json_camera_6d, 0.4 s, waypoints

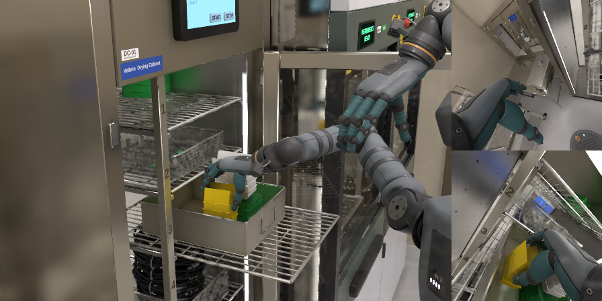R -12 110 1276, -32 81 48, -78 -52 34, 77, tips 16 2 126, 21 95 127, 4 93 125, -13 92 122, -28 96 107. L 245 -19 858, 2 95 30, 95 -11 28, 96, tips 15 12 123, 21 -106 124, 4 -106 125, -13 -107 122, -28 -104 102. Camera 612, -2 -95 -30
{"right": {"position": [-0.012, 0.110, 1.276], "rotation": [-0.528, 0.268, -0.806, -0.785, -0.516, 0.343], "gripper": 0.077, "thumb": [0.016, 0.002, 0.126], "index": [0.021, 0.095, 0.127], "middle": [0.004, 0.093, 0.125], "ring": [-0.013, 0.092, 0.122], "little": [-0.028, 0.096, 0.107]}, "left": {"position": [0.245, -0.019, 0.858], "rotation": [-0.301, -0.280, 0.912, 0.953, -0.110, 0.281], "gripper": 0.096, "thumb": [0.015, 0.012, 0.123], "index": [0.021, -0.106, 0.124], "middle": [0.004, -0.106, 0.125], "ring": [-0.013, -0.107, 0.122], "little": [-0.028, -0.104, 0.102]}}

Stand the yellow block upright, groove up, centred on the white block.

{"right": {"position": [-0.014, 0.021, 1.250], "rotation": [-0.529, 0.268, -0.805, -0.785, -0.516, 0.343], "gripper": 0.057, "thumb": [0.016, 0.037, 0.122], "index": [0.021, 0.077, 0.128], "middle": [0.004, 0.081, 0.125], "ring": [-0.012, 0.091, 0.122], "little": [-0.027, 0.093, 0.107]}, "left": {"position": [0.245, -0.019, 0.858], "rotation": [-0.301, -0.281, 0.911, 0.953, -0.109, 0.281], "gripper": 0.096, "thumb": [0.015, 0.012, 0.123], "index": [0.021, -0.106, 0.124], "middle": [0.004, -0.106, 0.125], "ring": [-0.013, -0.107, 0.122], "little": [-0.028, -0.104, 0.102]}}
